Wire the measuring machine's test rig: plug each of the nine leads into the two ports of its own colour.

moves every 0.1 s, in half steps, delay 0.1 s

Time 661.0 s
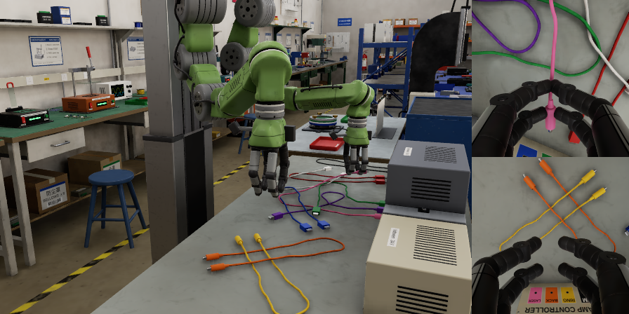C514 R518572471500600500540500591019t519483646i518517647m482517647r482483646e487535537 L599602601500600500494500600000t519505646i518496646m482490645r482512645e531539638

L507504427499536498500
L507508422497538499500
L504518430498536501500
L503538457498522501500
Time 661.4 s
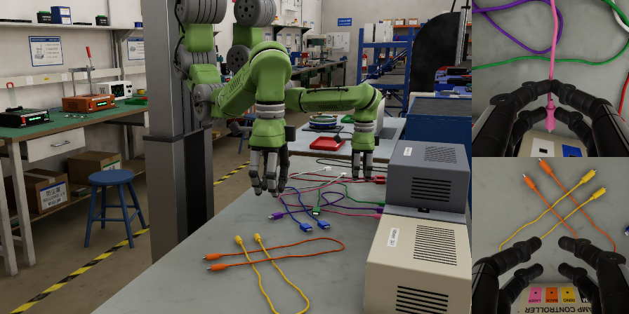C514 R518572471500600500540500591019t519483646i518517647m482517647r482483646e487535537 L600604587500600500519500598000t519505646i518496646m482490645r482512645e538539632

L501554482499510498500
L497552499
L497538503
L500520504
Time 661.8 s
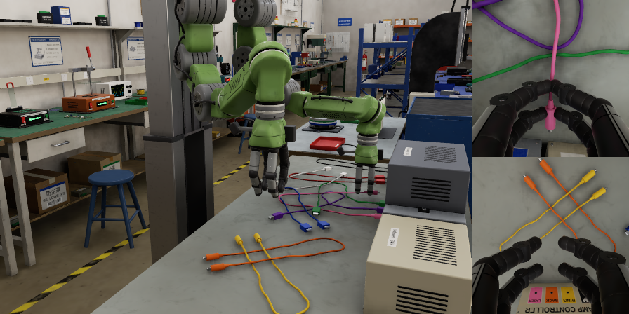C514 R518572471500600500540500591019t519483646i518517647m482517647r482483646e487535537 L601613581500600501529499596000t519505646i518496646m482490645r482512645e541540628

hold
hold
hold
hold
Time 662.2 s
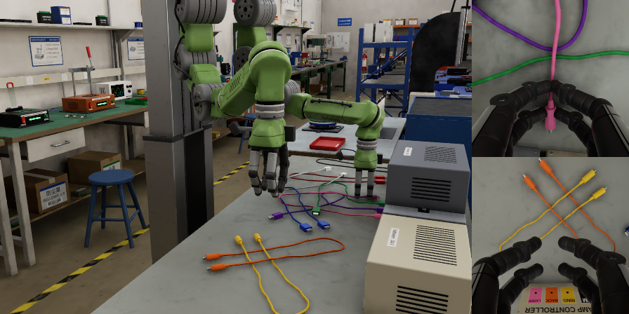C514 R518572471500600500540500591019t519483646i518517647m482517647r482483646e487535537 L601616581500600500529500596000t519505646i518496646m482490645r482512645e541541628

Lt500474482i500537472m500536476r500463476
Lt500491492i500516488m500518490r500481490
Lt500513499i500489499m500494500r500505500
L498498501t500520501i500478501m500484502r500514502
Lt500522502i500475503m500482502r500516502
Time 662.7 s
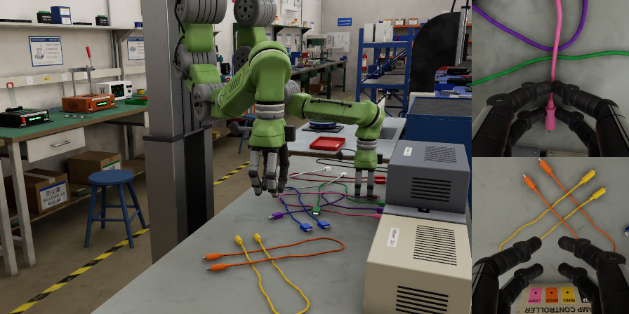C514 R518572471500600500540500591019t519483646i518517647m482517647r482483646e487535537 L601616581500600500529500596000t519510644i518494644m482487645r482514645e541541628

Lt500513501i500483502r500513501
Lt500504500i500494500m500495500r500505500
L499496503t500499500i500499500
L499478503m500502500r500499500
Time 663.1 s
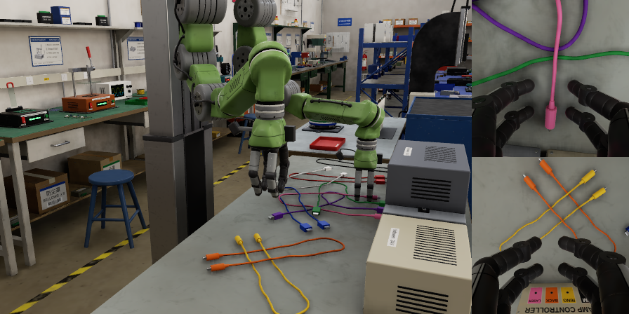C514 R518572471500600500540500591019t519483646i518517647m482517647r482483646e487535537 L601616581500600500529500596038t519527646i518474647m482472647r482527647e541541628

L501458502
L506442499498498501500
L513438499
L516442497500498500500
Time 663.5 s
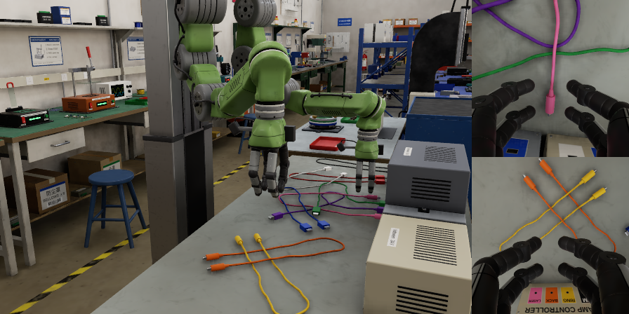C514 R518572471500600500540500591019t519483646i518517647m482517647r482483646e487535537 L602607581500600500528500596036t519526647i518474647m482474647r482527647e540539628

L514454498
L507474501
L503490501
hold
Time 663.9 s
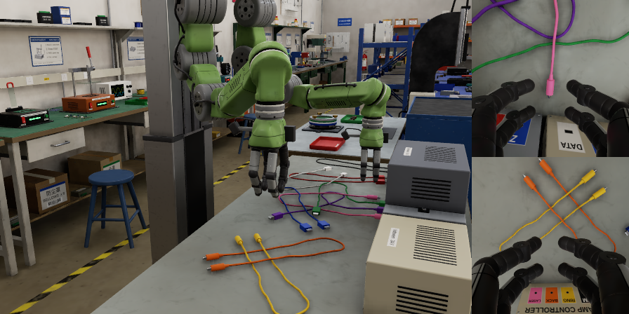C514 R518572471500600500540500591019t519483646i518517647m482517647r482483646e487535537 L604599580500600500528500596036t519526647i518474647m482474647r482526647e542536627

hold
B499499500
B495492499
B488479498
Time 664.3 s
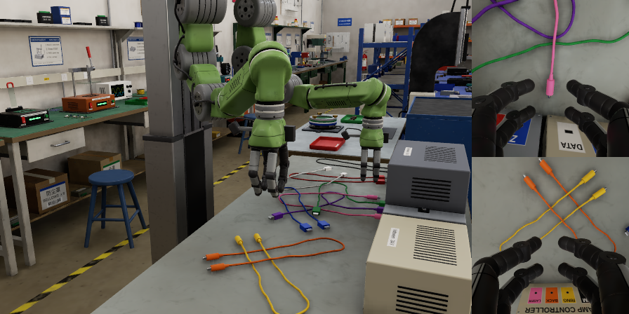C514 R518572471500600500540500591019t519483646i518517647m482517647r482483646e487535537 L604599580500600500528500596036t519526647i518474647m482474647r482526647e543536627

B480465497
B476458496
B475457496
B480464496
